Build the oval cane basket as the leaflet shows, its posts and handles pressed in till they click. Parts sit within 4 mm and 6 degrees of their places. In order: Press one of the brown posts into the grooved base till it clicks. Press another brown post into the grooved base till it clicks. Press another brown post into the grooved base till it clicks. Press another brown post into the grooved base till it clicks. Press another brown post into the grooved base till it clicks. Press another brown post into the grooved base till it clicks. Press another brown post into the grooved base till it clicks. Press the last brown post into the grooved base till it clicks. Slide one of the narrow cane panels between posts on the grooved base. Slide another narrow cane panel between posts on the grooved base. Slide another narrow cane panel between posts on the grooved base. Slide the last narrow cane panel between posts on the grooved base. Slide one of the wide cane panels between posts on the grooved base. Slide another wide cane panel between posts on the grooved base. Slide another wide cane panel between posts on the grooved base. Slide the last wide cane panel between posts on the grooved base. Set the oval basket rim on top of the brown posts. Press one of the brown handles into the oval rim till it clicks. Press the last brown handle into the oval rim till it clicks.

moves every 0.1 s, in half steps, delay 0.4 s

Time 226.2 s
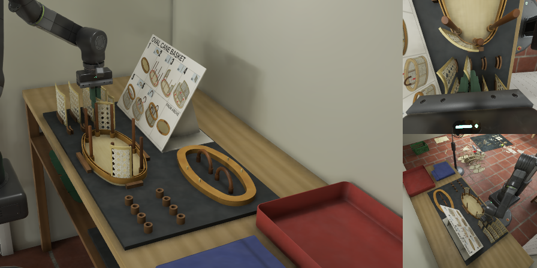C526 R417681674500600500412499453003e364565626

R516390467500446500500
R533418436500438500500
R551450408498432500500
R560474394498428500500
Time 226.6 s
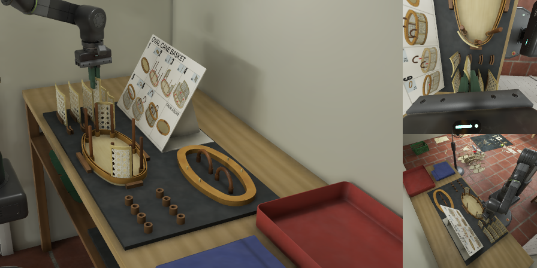C526 R418661673500600500421500439003e358561618

R562486390498424500500
R560488388498422500500
R560488388498420500500
R562488390498420498500
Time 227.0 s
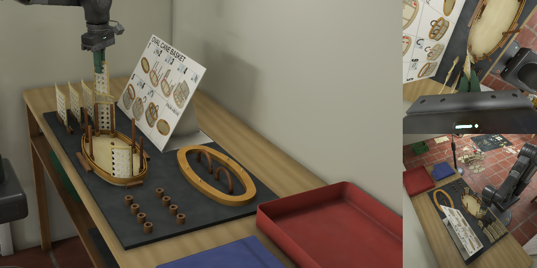C526 R427645658500600500459500409003e354559608

R562490390498422498500
R562490388498426500500
R562490388498430500500
R562490390498436500500
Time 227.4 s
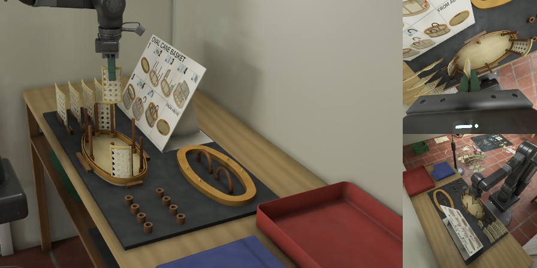C526 R440642634500600500518500402003e356559604

R560496392498442500500
R555524402500452500500
R546558417500462500500
R528594450498478498500
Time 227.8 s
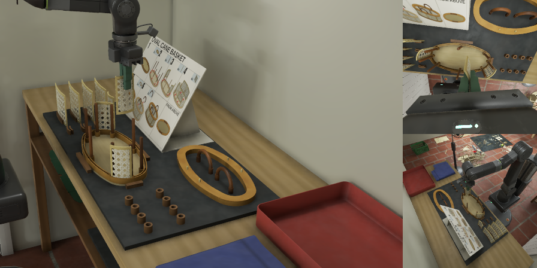C526 R454639609500600500567500426003e363560602

R509616481
R500614496
R498598500
R498570502
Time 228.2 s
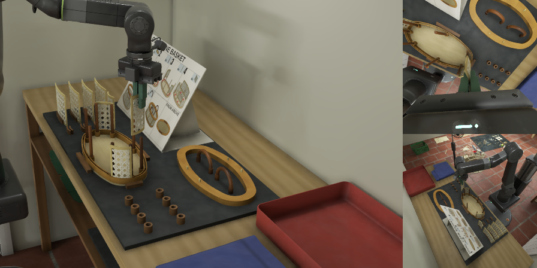C526 R465647590499600501588501452003e375563599

R498544502
R498522500
R496506500
hold
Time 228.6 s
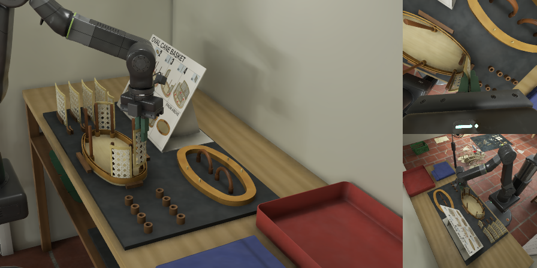C526 R466670588500600500588500453003e385566599

hold
hold
hold
R498498502
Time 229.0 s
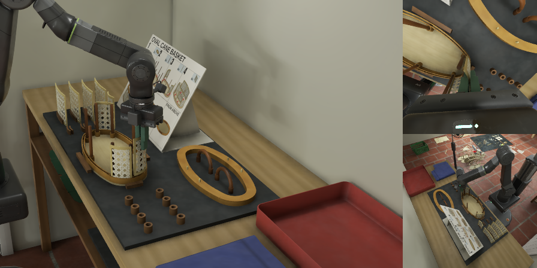C526 R466675588500600500588500453003e387568599

R498496504
hold
hold
hold
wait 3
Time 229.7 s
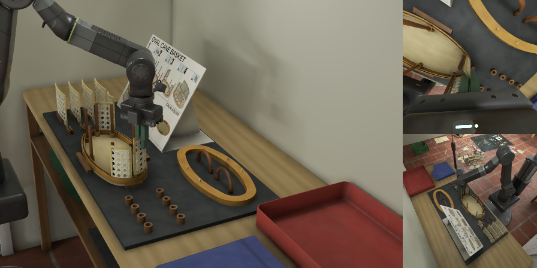C526 R466674589500600500588500453003e387567599

R498500500
R498504500
R498508500
R498510500
R498510500
R498508500
R498510500500500500500
R498510500
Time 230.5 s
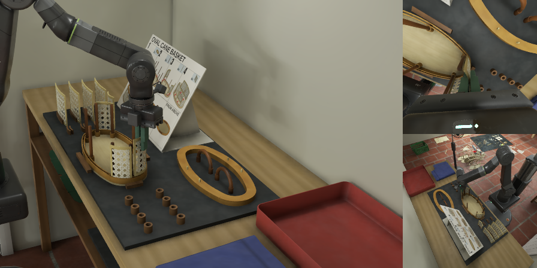C526 R466676589500600500588500453003e388568599

R498510500
R498510502
R498510502
hold
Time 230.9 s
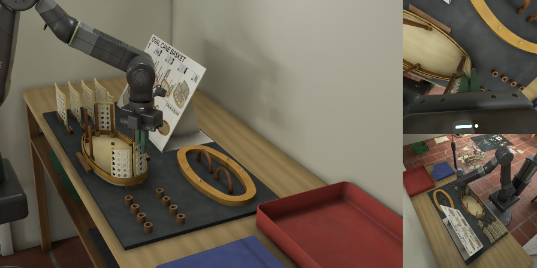C526 R465678589500600500588500453003e389568600

hold
R498500500500500500521
hold
R498498500
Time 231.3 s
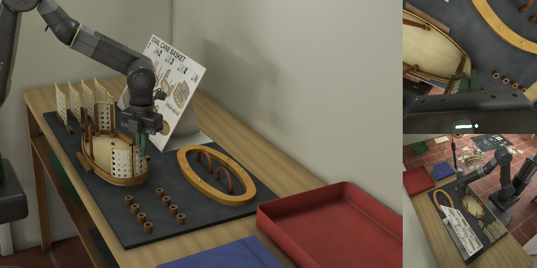C526 R466680589500600500588500453003e390569600

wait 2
R498492500
R498468500
R496442504500498500500
R488420523500494500500
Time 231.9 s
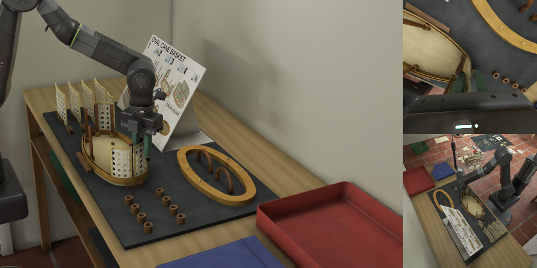C526 R466680589500600500588500453024e390569600

R478412549500490500500
R466438578500482500500
R456474601500474500500
R454496613500466500500
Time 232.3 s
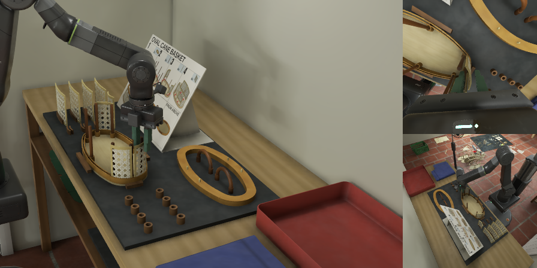C526 R465674589500600500589500454024e387567599

R452502613500462500500
R452504613500462500500
R452504613502460500500
R454506613502458500500
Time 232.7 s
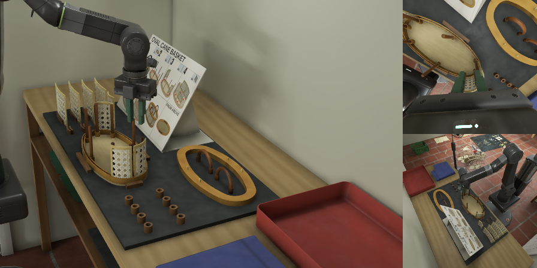C526 R459661605500600500594500466024e375563603

R454506613502458500500
R453504615502458500500
R454504613502460500500
R454504613500464500500
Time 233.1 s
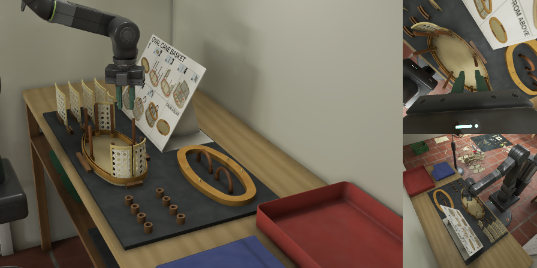C526 R448662630500600499600500495024e368562609

R454506611500468500500
R458510601502474500500
R466514584502482502500
R480524551502490502500
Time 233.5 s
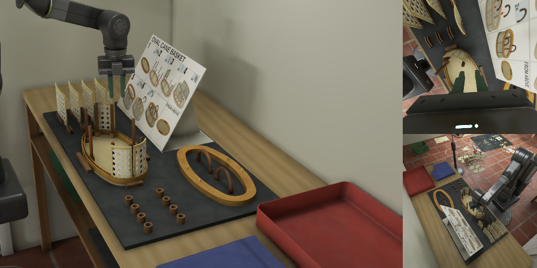C526 R438663655500600500596500526024e366562615

R493528520
R498518502
hold
hold
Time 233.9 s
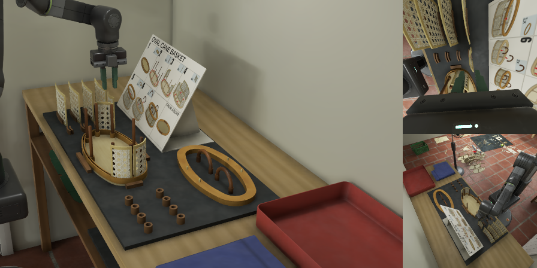C526 R429665677500600499589500545024e366564624

hold
hold
hold
hold
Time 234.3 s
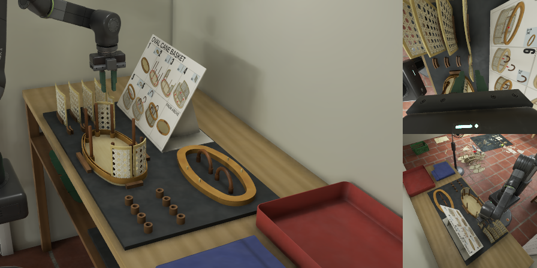C526 R428669680500600500589500546024e367565627

R498500496
hold
R500498498
hold
R498502498
R498518498
R498534498
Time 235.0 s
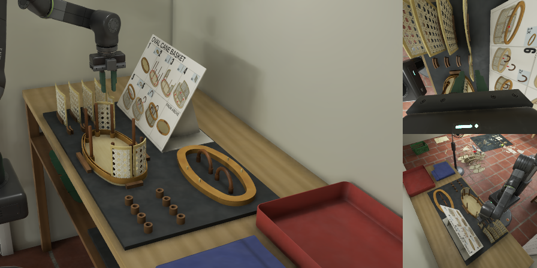C526 R428669680500600500589500546024e367565627

R500544498
R498546498
R498538498
R498526498
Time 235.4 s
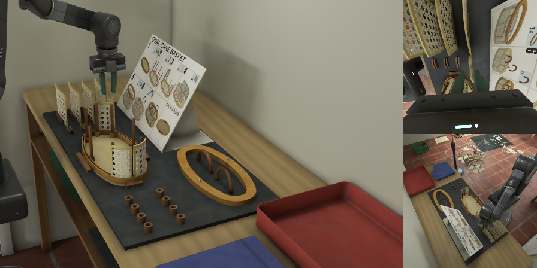C526 R428672680500600500589500546024e367566627

hold
R500502498
hold
hold
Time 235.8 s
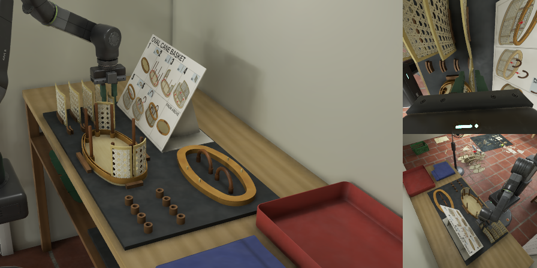C526 R428681679499600500589501546024e371568631

R498498498500500500476
hold
hold
hold
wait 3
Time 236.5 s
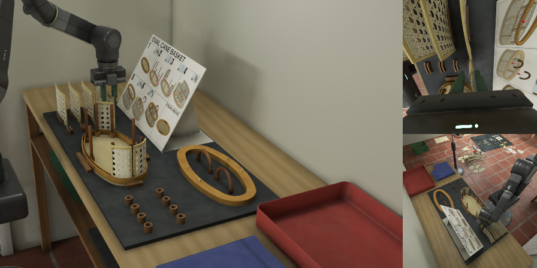C526 R428682679500600500589501546024e371568632

hold
R498472500
R494446498500504498500
R467446484500524498500
R436462469500548500500
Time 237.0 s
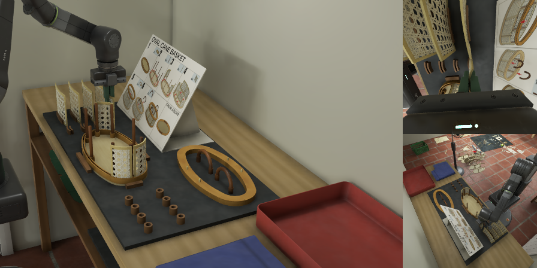C526 R428682679500600500589501546003e371568632

R429478455500564500500
R438488443500572502500
R463492429500576502500
R488494419500574500500
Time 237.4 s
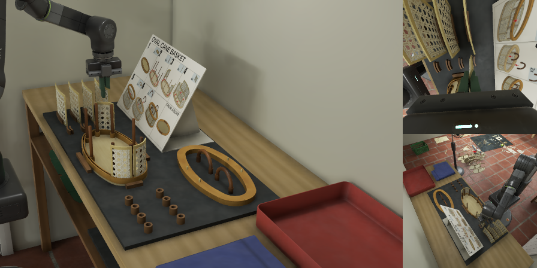C526 R423673677500600500594500534003e366565627

R504502420500562500500
R511510433500544500500
R509518461500524500500
R503522486498510500500
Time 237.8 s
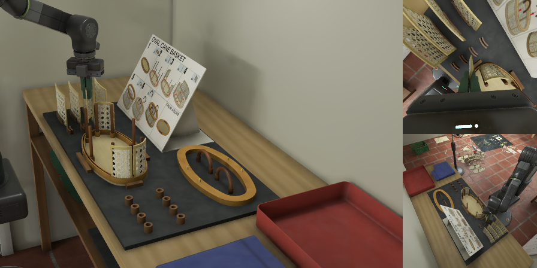C526 R412670664500600500598500480003e356560614

R500516500498502500500
hold
hold
hold
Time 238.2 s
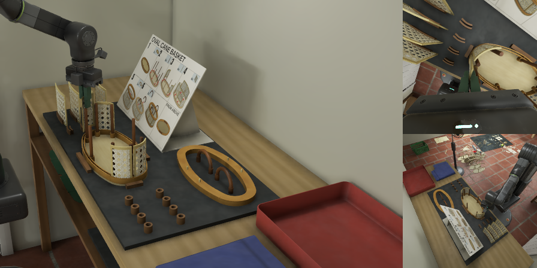C526 R414673652500600500588500453003e354559608

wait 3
R500502498
R500504496
R498508496
R498510498
R500510500
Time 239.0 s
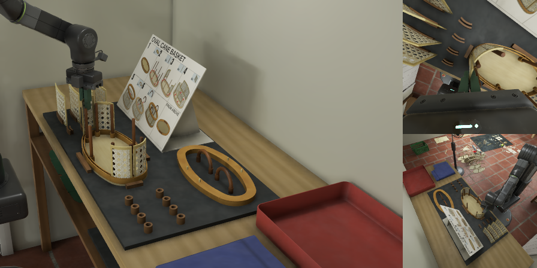C526 R414674652500600500588500453003e355559609

R500510500
R500510500
R498510500
R498510500
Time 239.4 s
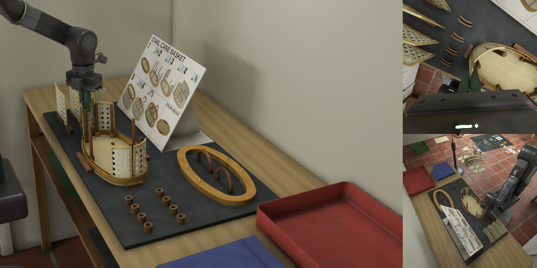C526 R414676652500600500588500453003e355560610

R500510498
R500510498
R500506500
R498502500
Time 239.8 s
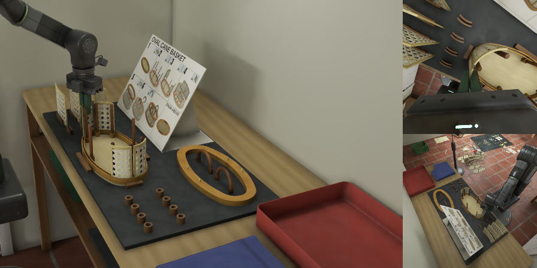C526 R414679652500600500588500453003e356560611

hold
hold
R500500498500498502521
hold
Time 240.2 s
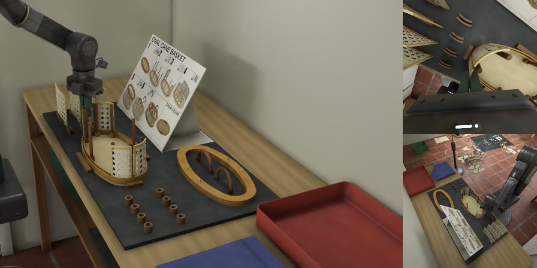C526 R414680652500600500588500452003e358560612

R500498500500500500500
hold
R498498500
R498494498
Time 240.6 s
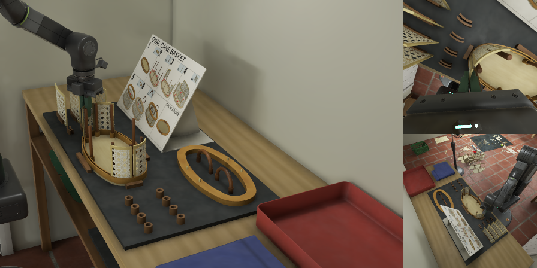C526 R414680652500600500588500453003e358560612

R500474498
R498450502
R489426511500494500500
R476414526500482500500
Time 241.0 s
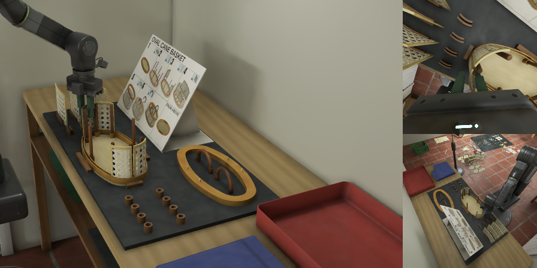C526 R414680652500600500588500453024e357560612

R456436549500462500500
R439466570500444500500
R432488581500432500500
R430500585500424502500
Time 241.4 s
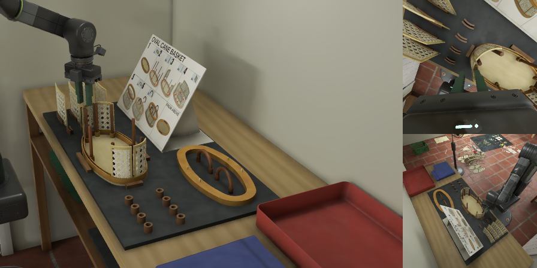C526 R412667654500600500590500457024e352559607

R428506585500426502500
R430510581502432500500
R441520568502450500500
R456530551502468502500
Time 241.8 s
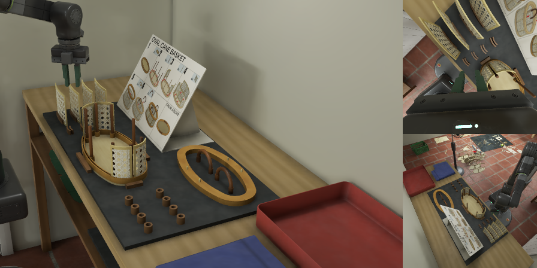C526 R399660669501600500600499500024e348559605

R476534528500484502500
R491530509
R498518500
hold
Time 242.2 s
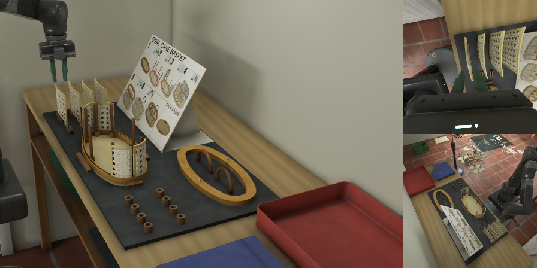C526 R385664686501600500590500543024e348559612

hold
hold
R502518498
R502536498
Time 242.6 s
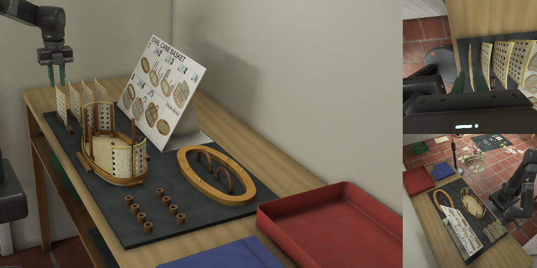C526 R383669688500600499589500547024e349560618

R500546498
R498548498
R500538498
R500524498
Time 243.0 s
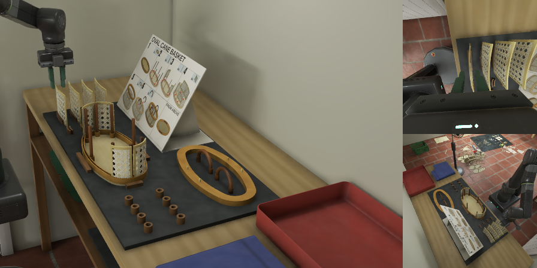C526 R383672688500600500589500546024e349561619

R500512498
hold
hold
hold
